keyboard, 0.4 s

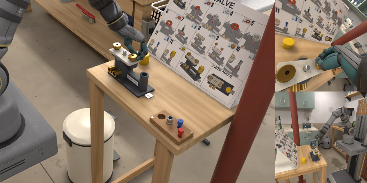R 28 542 879, 0 100 1, 99 0 -15, 0, tips 24 43 97, 20 48 104, 5 54 104. Base. Camera 644, 5 62 79, 100 -7 0

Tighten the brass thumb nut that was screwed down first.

> d1 w3 q3 thumb 1 3 0 index 0 -4 -1 middle 0 -3 0
